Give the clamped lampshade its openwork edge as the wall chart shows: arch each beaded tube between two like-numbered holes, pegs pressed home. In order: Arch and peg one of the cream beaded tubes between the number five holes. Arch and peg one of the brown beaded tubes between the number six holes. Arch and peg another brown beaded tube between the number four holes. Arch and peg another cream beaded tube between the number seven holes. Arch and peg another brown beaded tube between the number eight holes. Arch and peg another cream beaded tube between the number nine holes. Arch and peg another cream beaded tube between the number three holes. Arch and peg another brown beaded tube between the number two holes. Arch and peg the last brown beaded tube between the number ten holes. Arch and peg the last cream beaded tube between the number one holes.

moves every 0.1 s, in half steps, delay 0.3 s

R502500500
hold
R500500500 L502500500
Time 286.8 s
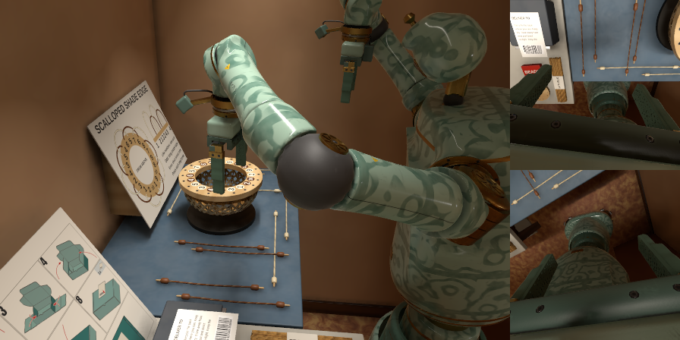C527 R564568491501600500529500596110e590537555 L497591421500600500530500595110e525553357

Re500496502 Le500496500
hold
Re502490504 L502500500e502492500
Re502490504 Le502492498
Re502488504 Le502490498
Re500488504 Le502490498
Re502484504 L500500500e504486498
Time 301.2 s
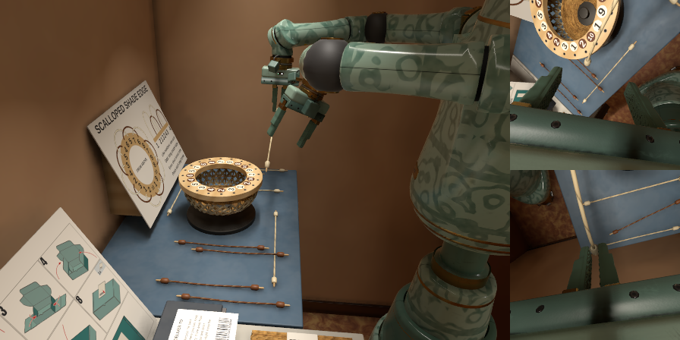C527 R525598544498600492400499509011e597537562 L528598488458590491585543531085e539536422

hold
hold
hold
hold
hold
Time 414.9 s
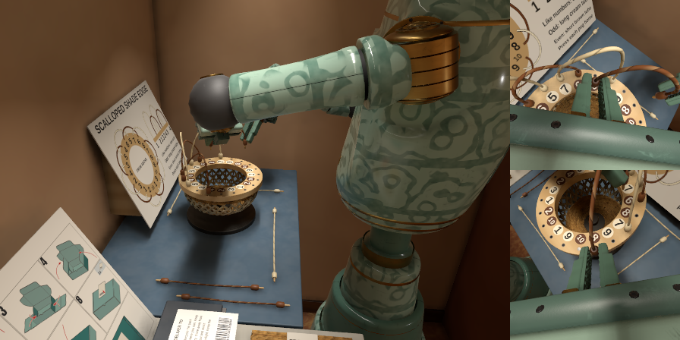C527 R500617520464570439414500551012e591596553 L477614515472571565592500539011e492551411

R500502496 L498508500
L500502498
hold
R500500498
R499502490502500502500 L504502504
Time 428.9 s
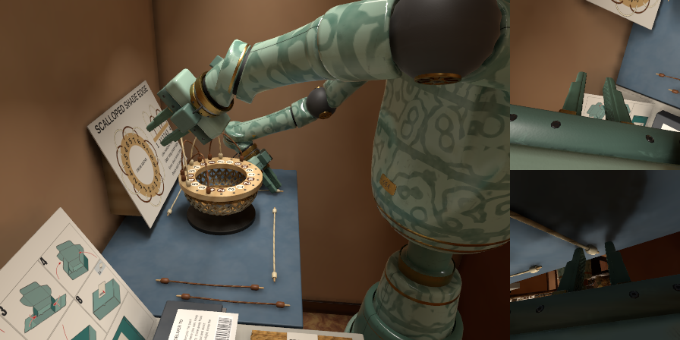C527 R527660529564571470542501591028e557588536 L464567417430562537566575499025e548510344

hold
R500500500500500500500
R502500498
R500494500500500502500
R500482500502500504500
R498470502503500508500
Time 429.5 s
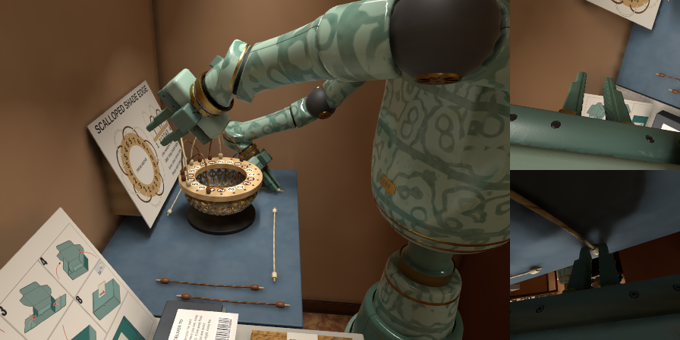C527 R527659529564571471542500591011e556587536 L464567417430562537566575499025e548510344

R498460502505500511500
R496448502508500517500
R494438501511500523500
R492430501511500527500e548470553
R490426503511500531500e547468547
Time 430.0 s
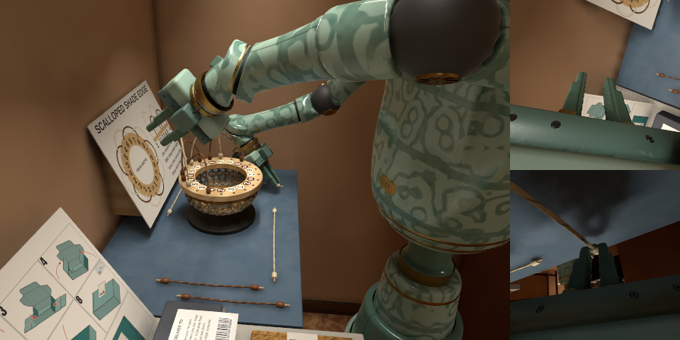C527 R527653529558577474542500591012e564585545 L464567417430562537566575499025e548510344

R490422503514500533500e543462546
R490418503516500533500e537458542
R492418501513500529500e530458537
R492416501511500527500e524456534
R492414503511498525500e515454531
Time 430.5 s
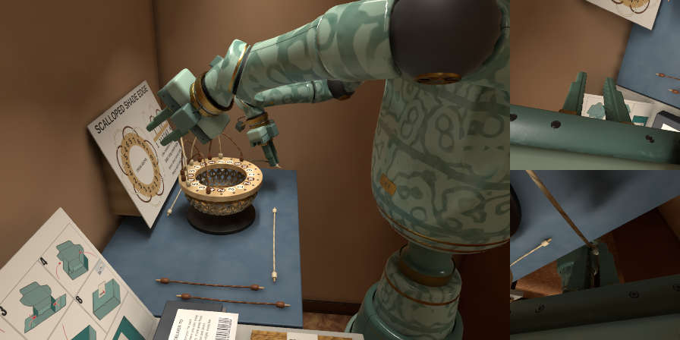C527 R524634530534593484542500591012e577575558 L464567417430562537566575499025e548510344

R494414503510498521500e509452529
R494410501508500519500e505450528
R494410501508500519500e501448524
R496410498508498517500e498448522
R495414492508498515500e490450517
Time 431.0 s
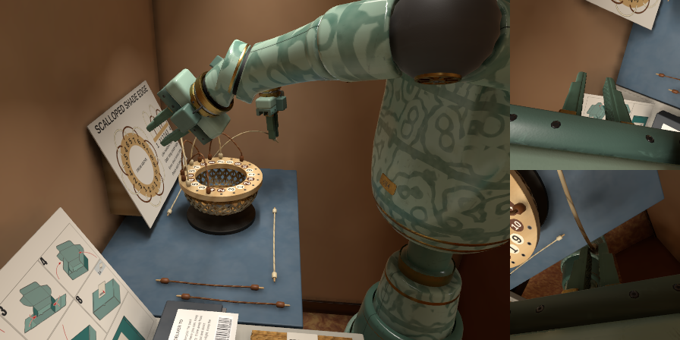C527 R522611531512599495541500591012e581563566 L464567417430562537566575499025e548510344

R492422485505494513500
R489432473505490511500
R487442457503486510500
R486454445501480506500
R485464431500474504500
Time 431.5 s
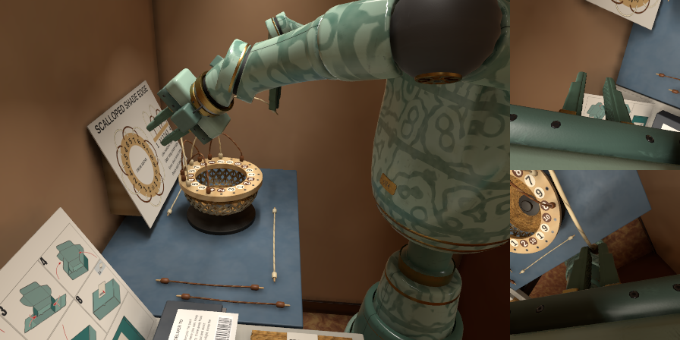C527 R521589529496600501538500592012e578549571 L465567417430562537566575499025e548510344

R483474419500470502500
R483480413498468500500
R482482407496466498500
R482482405496466498500e428410433
R482482407496468500500e435440435
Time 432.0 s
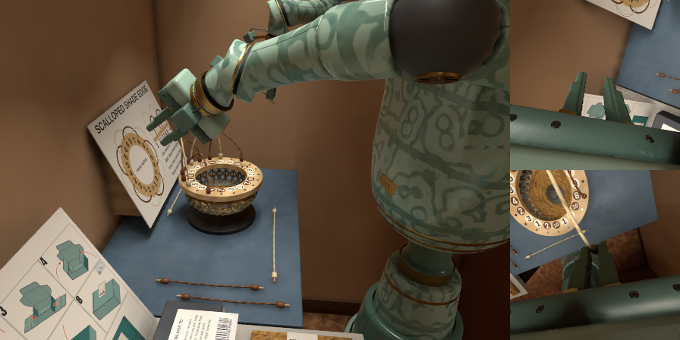C527 R516578513491600503518498598011e561513567 L464567417430562537566575498025e548510344

R482484407496468500500e438454432
R482482407496466500500
R480482408496468498500
R480480410496468498500
R480482412496468500500e457484434
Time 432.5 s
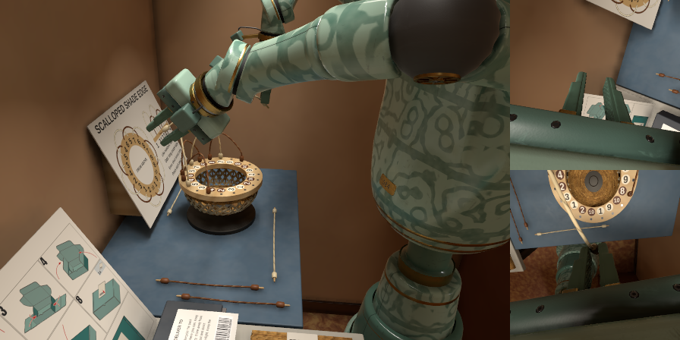C527 R511573489491600500489499599011e543494547 L464567417430562537566575498025e548510344

R483482417498470502500e459494436
R484484425498474500500e465496441
R485486437498478500500
R488488449498482500500e480502464 L502498500500500500540
R492490461498486500500e480516480 L502498502500500500540
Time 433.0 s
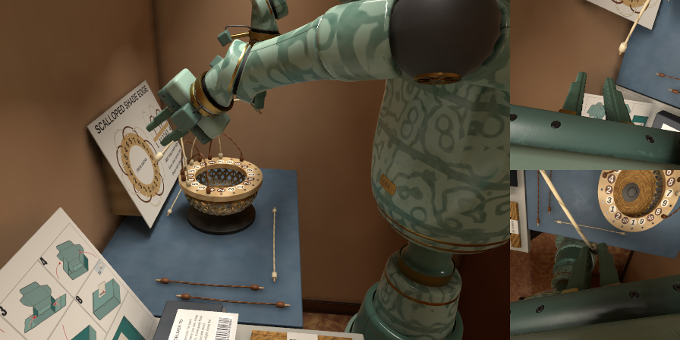C527 R506568466492600498462499592011e532489529 L464567417430562537566575499025e548510344

R493494477498490500500e485518492 L500498502500500500540
R497496490e494510499 L500500502
hold
hold
hold
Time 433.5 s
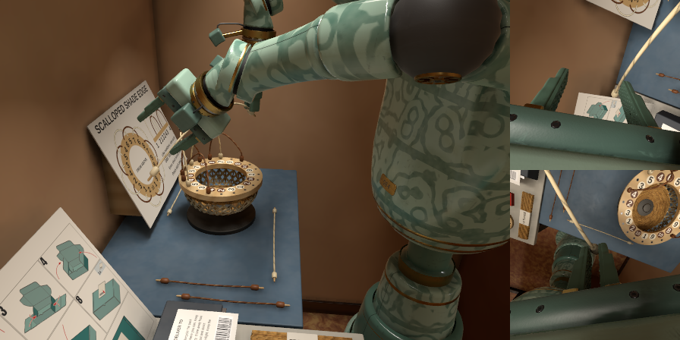C527 R503566455493600496450500586011e527491523 L464567417430562537566575499085e548510344

hold
hold
hold
hold
hold
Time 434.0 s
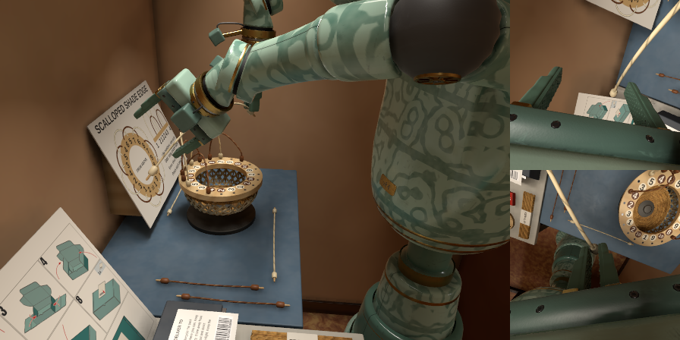C527 R503566455493600495450500586011e527491523 L464567417430562537566575499085e548510344

hold
hold
hold
hold
L509506491500492496500
L516516482497484490460
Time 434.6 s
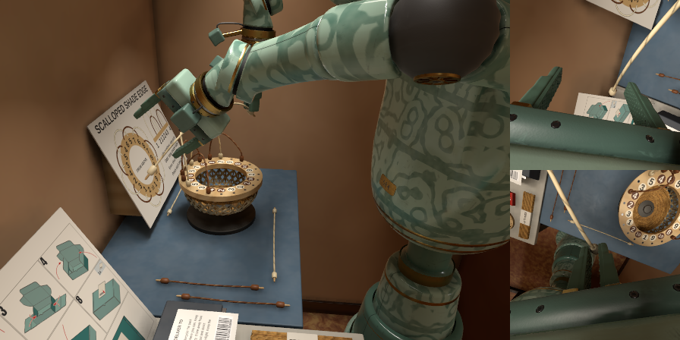C527 R503566455493600495450500586011e527491523 L464567417431562537566575499085e548510344

L520528476495478487460
L517536474494476485461
L506538483497480488500
L493536493497488492500
L492522499
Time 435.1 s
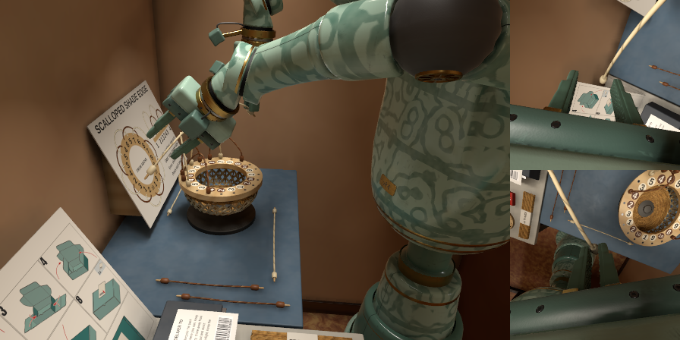C527 R503566455493600495450500586011e527491523 L468573412432569525572569506043e548510345

hold
hold
hold
hold
hold
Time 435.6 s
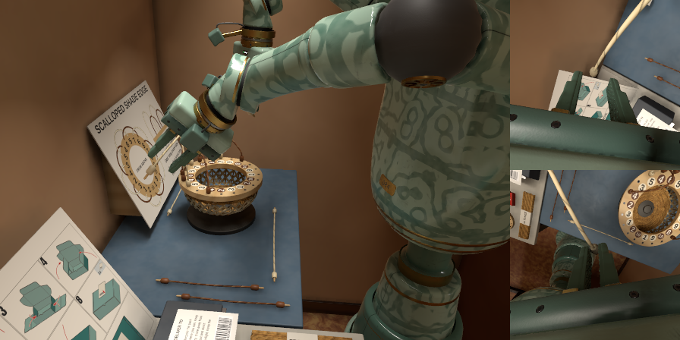C527 R503566455493600495450500586011e527491523 L467578411433572520574567509035e546512347

L494504501
L488510503
L485516506500502500500
L481518508
L483516508500504502500
L487512505
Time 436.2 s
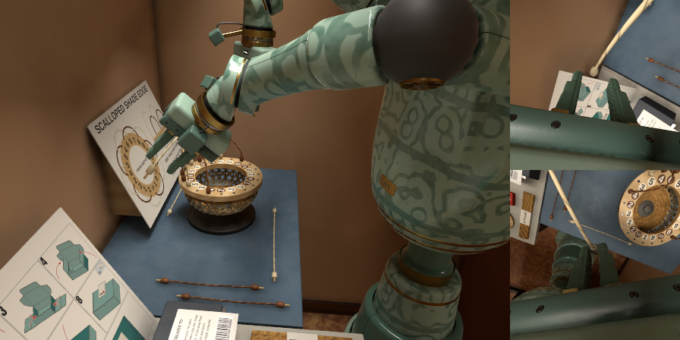C527 R503566455493600495450500586011e527491523 L465579412433572520574567509035e545514349

hold
L500502500
L502500500498500500500
hold
L500498500
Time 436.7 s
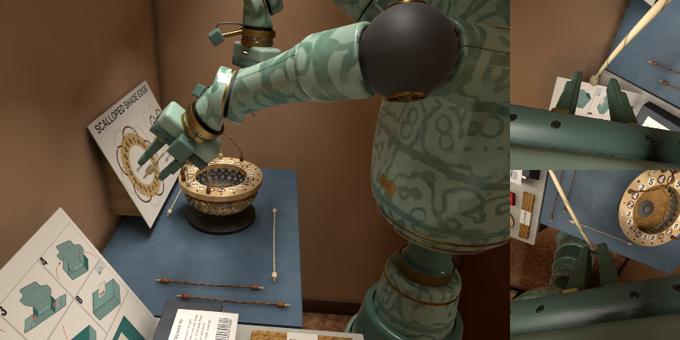C527 R503566455493600495450500586011e527491523 L461583413433571522574567508035e544517351

L500498500500500500466
hold
hold
hold
R500502502500500502500 L504500502
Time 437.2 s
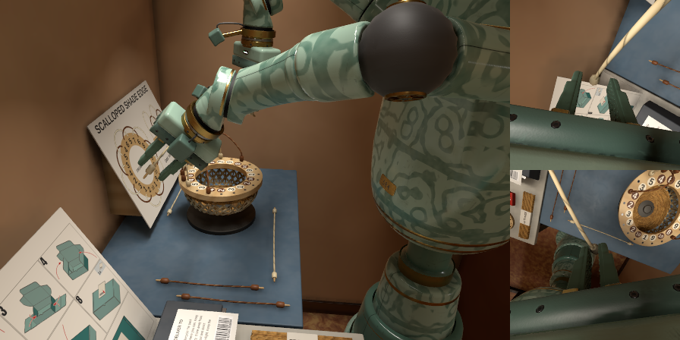C527 R503566455493600495450500586011e527491523 L461583413433571521574567507017e544517351

R496508515499496506500 L519504512503496494500
R492514533497490510500 L541508524507492487500
R486522554494484517500 L565510539508488481500e499480512
R483530568492478523500e523548586 L582514551511486475500e500476522
R483534570490476523500e534556591 L589516561513484472500
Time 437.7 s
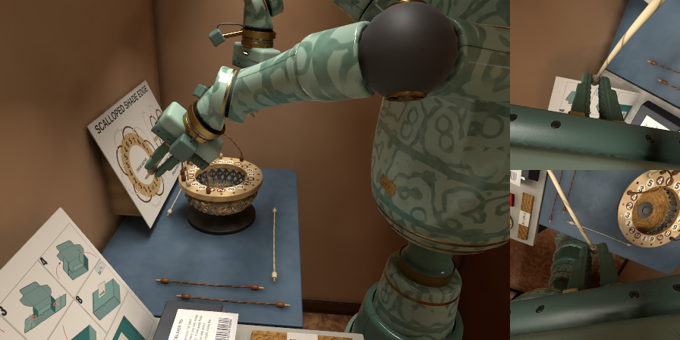C527 R502567457490599495448499585011e528493527 L464583414435573521576565510012e544516351

R483536566490476523500e545544584 L590520567517484472500
R484534558488478521500e550538575 L586518571519484474500
R489532549486478520500e554548573 L583518576521484476500
R493534547484478518500e560556572 L579518582524484479500
R497534543482478516500e563558564 L574518585524484483500
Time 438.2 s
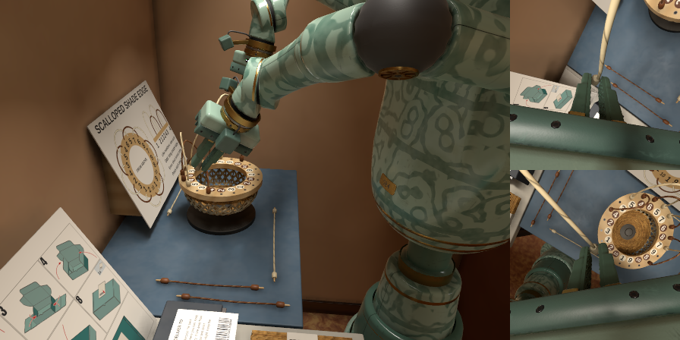C527 R498577474473595484432494573011e538505549 L486588429449583523585544528012e542512358

R500532540479476514500e569560557 L570518589527484487500
R504532536479478512500e570560551 L566518589529484489500
R510534533479478510500 L562516592531484491500
R514534535479478508500 L556516592532486495500
R518534534478478504500 L548518593530486499500
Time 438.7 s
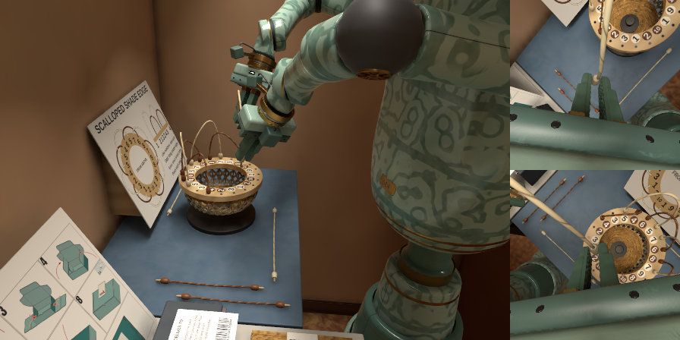C527 R497586486466586461419494558011e556521566 L506593451459584534585522549012e539518368

R522532532478478502500 L544516590528484501500
R519526526482482502500 L534512573524486501500
R514520517488486503500 L524508552518492502500
R507510507494492503500 L513504527510496503500
L505502506504498502500
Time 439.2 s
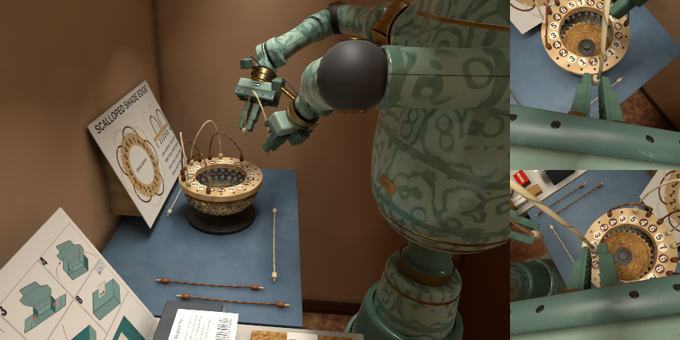C527 R502596495472574439409500541011e571535572 L519597476456575550577503564012e538534380

hold
hold
hold
hold
R502500498
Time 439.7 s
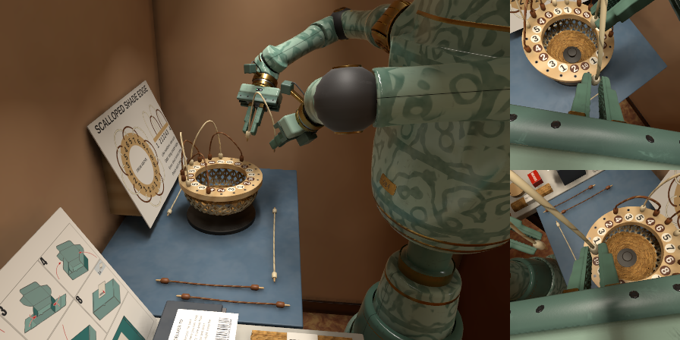C527 R503598496474571434407500537011e573536572 L522598481453571553575500566012e538538382

L498500498
hold
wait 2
Re506512499
R500498502e512530499
R498498504e518544498
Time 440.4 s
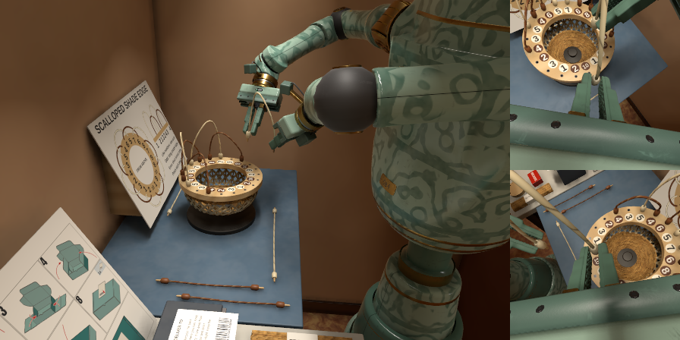C527 R503598496474571434407500537011e573536572 L521598481453571553575500566012e538538382

Re521560494
R500498504e525574487
R500498504502502500500e526584481
R500500504e525590473
R498500502e520592464
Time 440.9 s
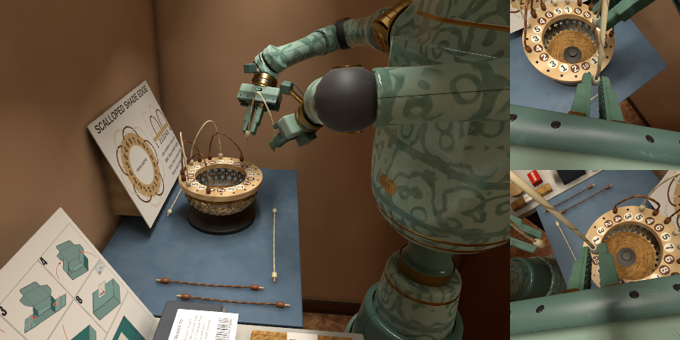C527 R503598496475570434407500536011e578549571 L521598481453571553575500566012e538538382

R498500504500502500500e515590456
R500500504e513586450
R500500504502502500500e508582445
R500500502e501576437
R500500502e497572432
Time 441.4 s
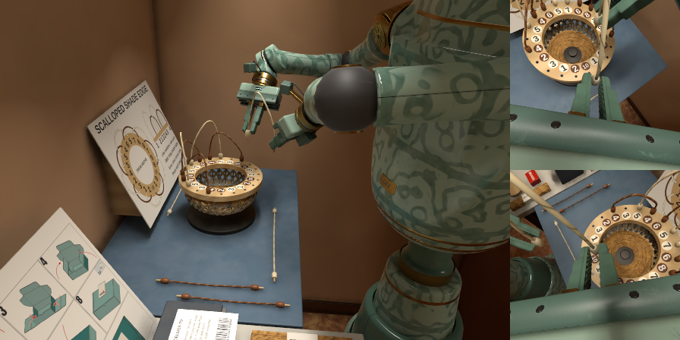C527 R503598496474570434407501537012e583573560 L521598481453571553575500566012e538538382

R500502502e493558438
Re496534464
hold
R502498500
R502498500500502500500
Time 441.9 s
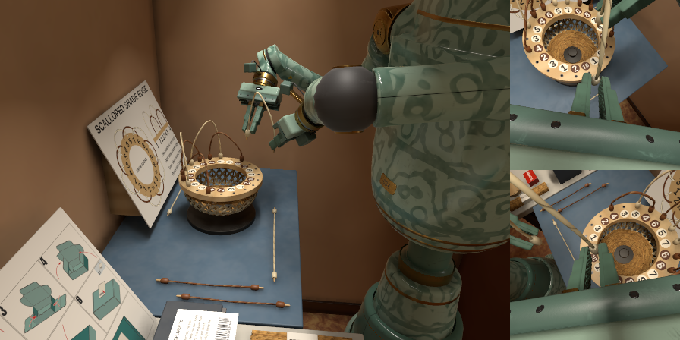C527 R503598496475570434407500536012e582590545 L521598481453571553575500566012e538538382

hold
hold
B501497500
B503487500
B506475500
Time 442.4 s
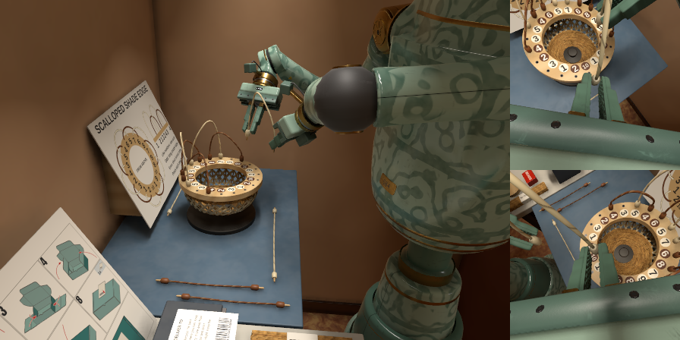C527 R503598496474571434407500537012e582590545 L521598481453571553575500566012e538538382

B509464499
B511459498
B511458499
B510461499
B507471499
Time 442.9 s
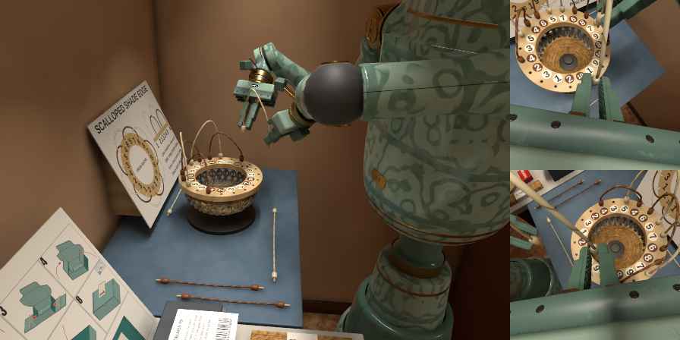C527 R498598507474571434407500537012e576590558 L516598492454571553575500566012e532538396

B504483499
hold
hold
hold
hold
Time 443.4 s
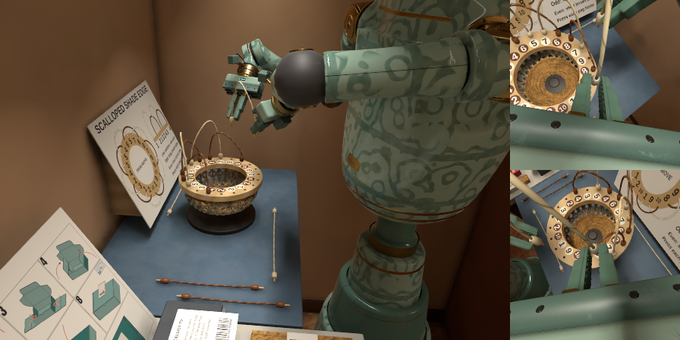C527 R491598522474570434407501537012e570590570 L509598507454571553575500566012e526538408

hold
hold
hold
R503498506 L505498493
R503504514 L511504489
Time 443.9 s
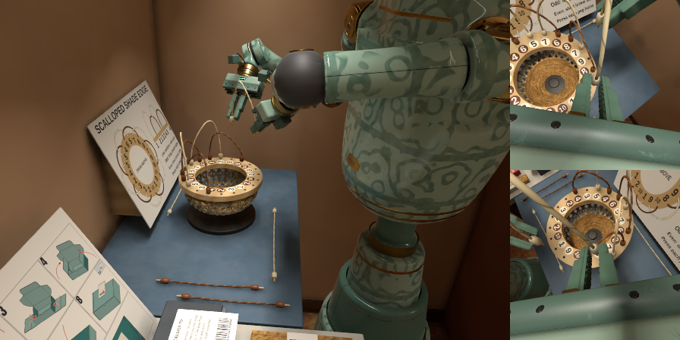C527 R491598522474571434407500537012e570590570 L509598506454571553575500566012e526538408

R506530519 L514530484
R506556517 L512558485
R503578508e525536455 L505580493
R498586496e516538444 L494584505e514554515
R493572487e509532449 L489572513
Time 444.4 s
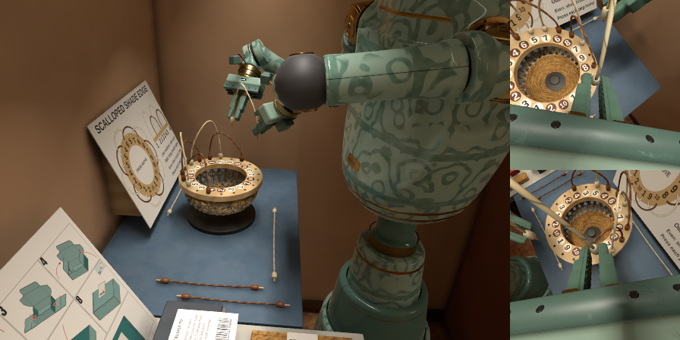C527 R492602524474570434407500537012e574592568 L511602504454571553575500566012e526544405

R492550483 L488550515
R497526486 L493526509
hold
hold
hold
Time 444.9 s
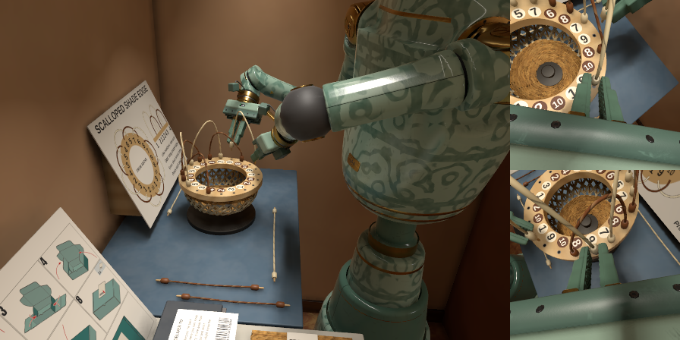C527 R491620522474570434407500537012e576599557 L509620506454571553575500566012e529554409

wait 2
R500498502 L500498500
L500498502
hold
R500500500
hold
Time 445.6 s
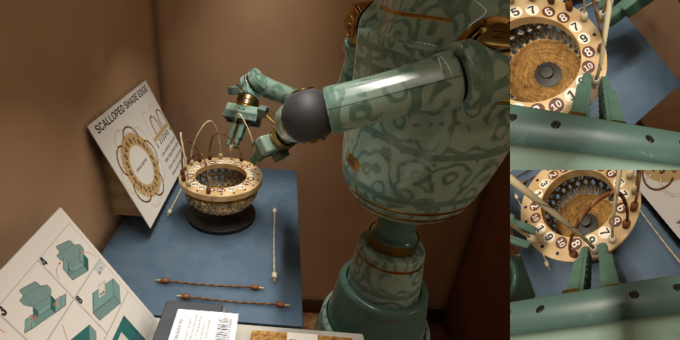C527 R491620521474570434407500537012e576599557 L509620506454571553575500566012e529554409

hold
R501504490499500488500 L504502500498500498500
R502510482496500478500 L508506499498500496500
R500512486496500482500 L506508499
R501512494 L504508500
R502508500 L502506500
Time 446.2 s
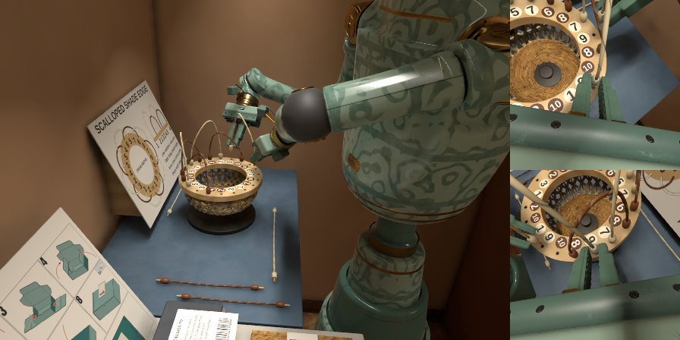C527 R491621520478571434407506537012e574598559 L510621506454572553575499566012e529554410

R500508500 L502508500
R500508500 L500508500
R500508500 L500508500
hold
hold
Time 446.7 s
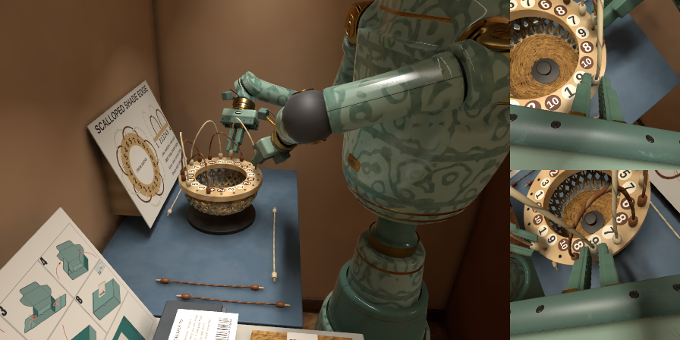C527 R491624519482571432408511537012e573598559 L510623506455572552575499566012e530555410

hold
R500508502 L500508500
R500512502e503506488 L500512498
R500514502 L502516498
R500516500 L502516498
R500516500 L500516498
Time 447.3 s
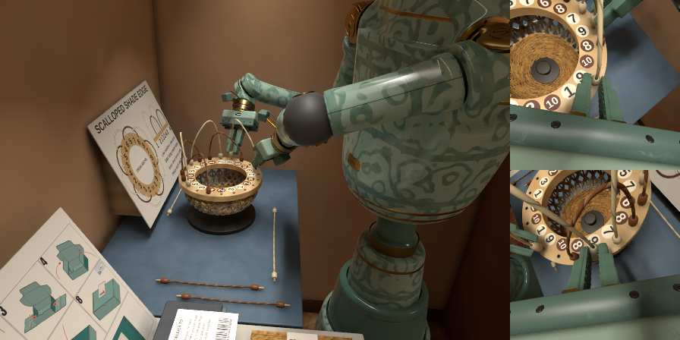C527 R491625519482571432408511537012e573598557 L510624506455572553575499566012e530557410

R500516502 L500516500
L500510500
L500508500
R500506500 L500506500
R500502500 L500502500
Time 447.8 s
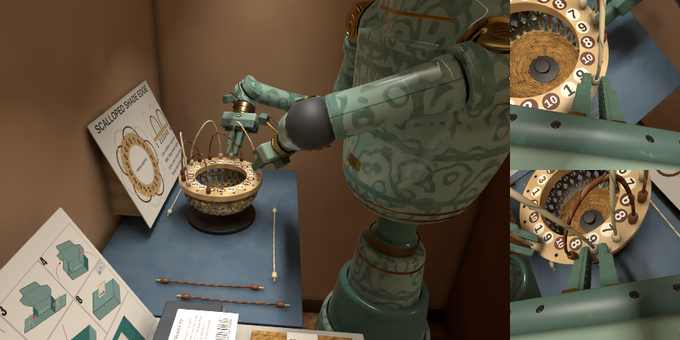C527 R491627519481571432408511537012e573599556 L510626506454571553575499566012e531558410

hold
hold
R500502500500500500510 L500502500500500498510
R500502500500500500508 L500502500500500498508
hold
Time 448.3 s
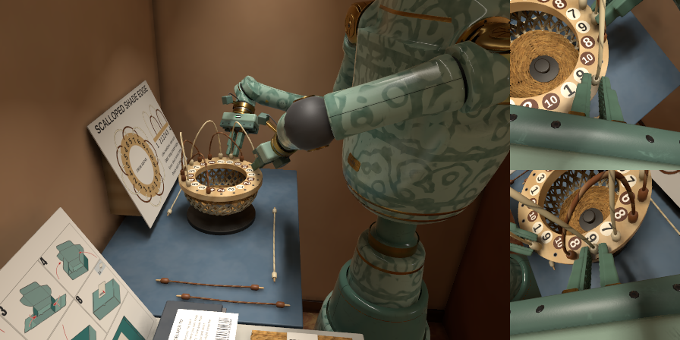C527 R491627519482571432408511537012e573599557 L510626506455572553575499566012e531558410

hold
R503490506 L507490493
R506476521 L516474482
R505476544504504500500 L522458465e488474463
R497490565512508501500 L527448449e486466449
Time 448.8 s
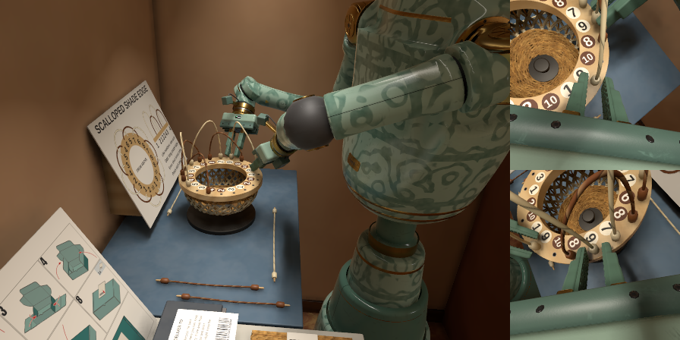C527 R491626519482571432408511537020e573598557 L511625506455572553575498566020e531557410

R487512580518514500506 L525444435500500500504e489462435
R477536585522518500500 L521444429e494460430
R471550588526520501500 L517450434e499462434
R470556592528522501500 L512460444e502470445
R475550583526520501500 L508476463e502478466
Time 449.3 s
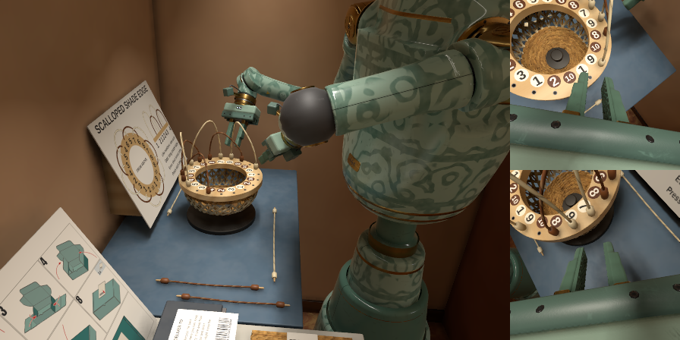C527 R489627537476578443412507546026e574595563 L517612491455572553575499566020e528549395

R479540567522516500500 L504488483
R487526544514512500500
R494512519508506501500
hold
L500500500
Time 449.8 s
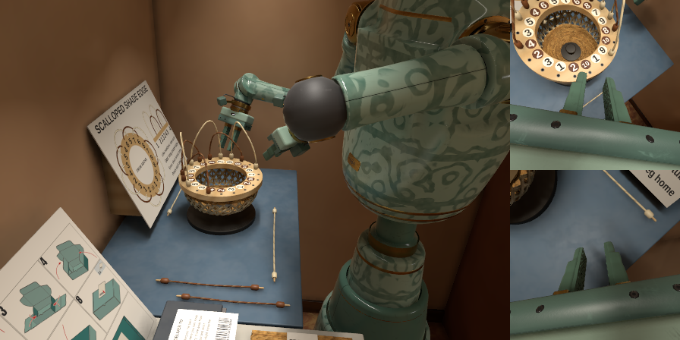C527 R482639556469588463420496559026e571596561 L519606483455572553575499566024e528543386

hold
hold
hold
B502498500
B507493500
B512488500
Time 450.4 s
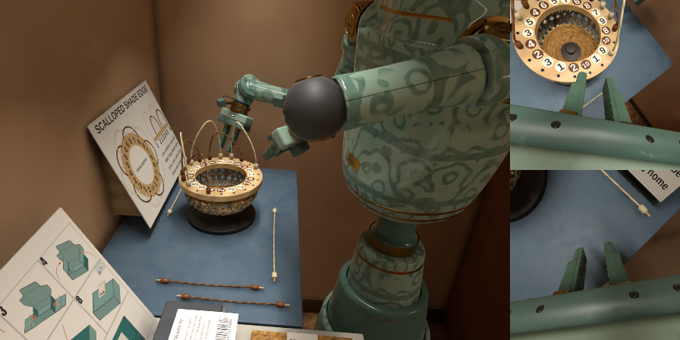C527 R482640556468588465420495560026e571596561 L519606483455572553575499566024e528543386

B513488500
R498502502 B508492500
hold
hold
hold
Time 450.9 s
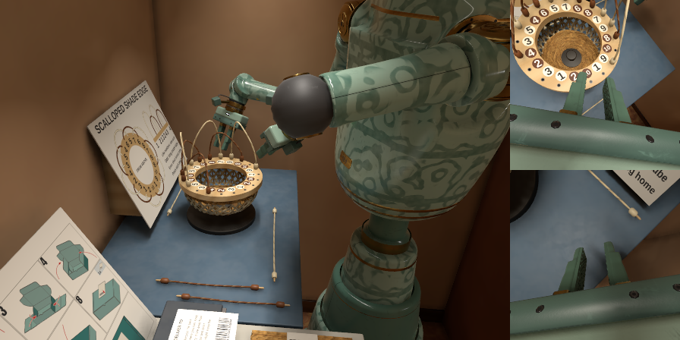C527 R476640560468588465420495560026e565596564 L513607487455572553575499566024e523543390

hold
hold
hold
hold
hold
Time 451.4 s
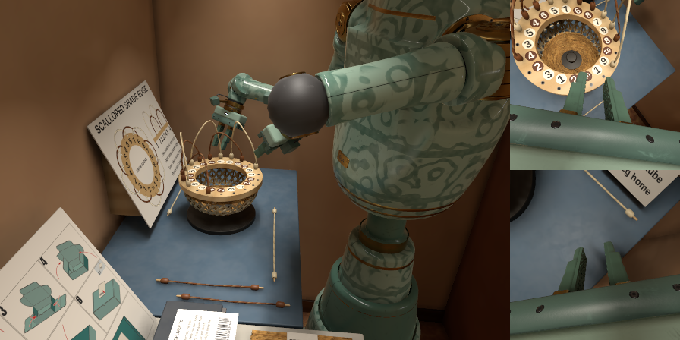C527 R476640560468588465420495560026e565596564 L513606487455572553575499566024e523543390

hold
R483512506
R463526514
R444540520
R432548523
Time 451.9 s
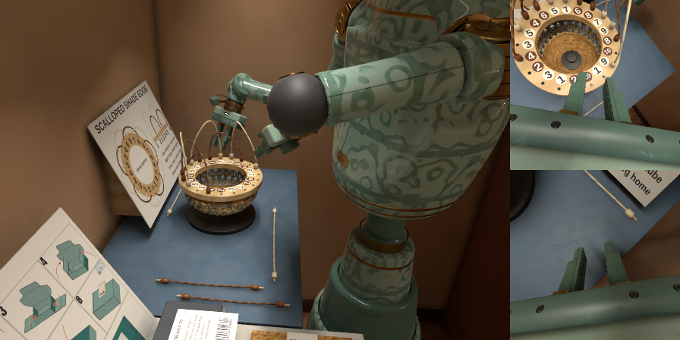C527 R476640560468588465420495560026e564596564 L513606487455572553575499566024e523543390

R438546521500502500500
R456532517
R475516511
hold
R500500500
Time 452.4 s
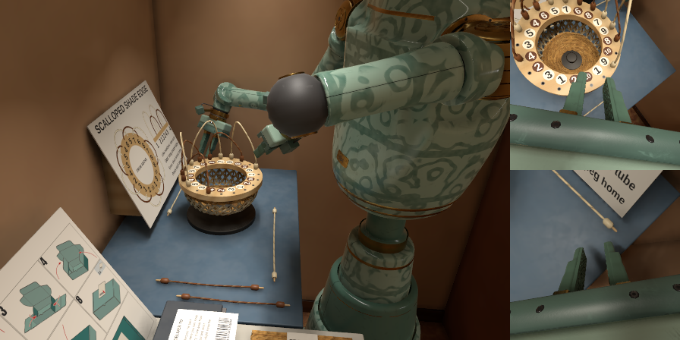C527 R461651565469588465420496560026e546593562 L513606487455572553575499566024e523543390

hold
hold
hold
R496504498
R489510495498498500500
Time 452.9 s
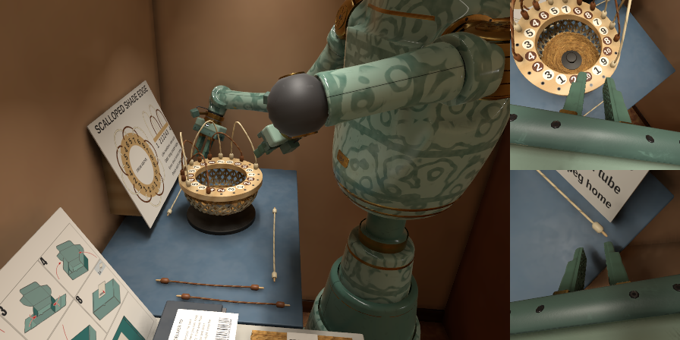C527 R459652566468588465420495560026e545592561 L513606487455572553575499566024e523543390

R483516490
R479518488498498502500
R479518490
R483518492
R489518491
